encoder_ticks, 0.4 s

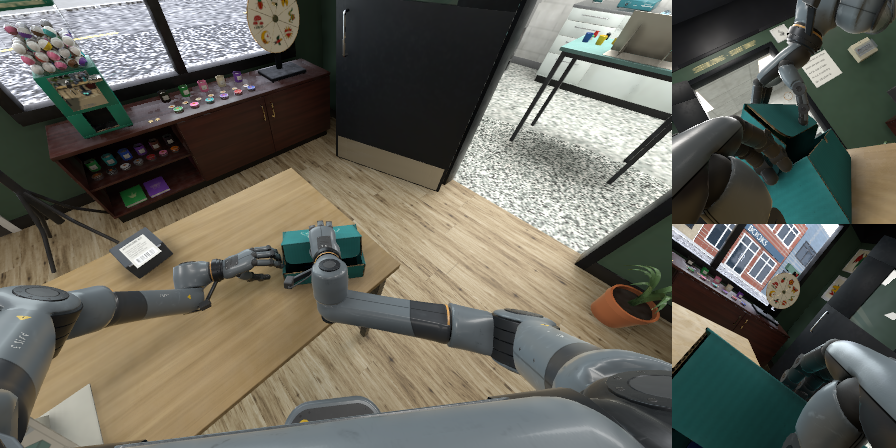R joints 25 29 -69 100 -31 -68 88, 537 4 145, 43 1 -90, 90 2 43, 57, tips 16 8 124, 27 80 125, 6 82 125, -16 82 121. L joints 47 48 -109 61 36 67 28, 515 150 64, 12 -72 -69, -21 66 -72, 50, tips 16 -14 123, 27 -82 125, 6 -79 124, -16 -81 121. Torso joints 786. Base. Head -6 50. Camera 124 -6 736, 64 -6 -77, -10 -100 0
2330,2373,1262,3189,1699,1274,3049,57,16,8,124,27,80,125,6,82,125,-16,82,121,2588,2595,805,2739,2460,2807,2365,50,16,-14,123,27,-82,125,6,-79,124,-16,-81,121,786,0,0,2048,1984,2622

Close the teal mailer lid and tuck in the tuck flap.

2328,2375,1255,3166,1665,1299,3077,40,17,15,124,27,74,125,6,78,125,-16,81,121,2586,2578,801,2723,2459,2797,2366,47,16,-14,123,26,-75,125,6,-80,124,-16,-81,121,785,0,0,2048,1984,2622
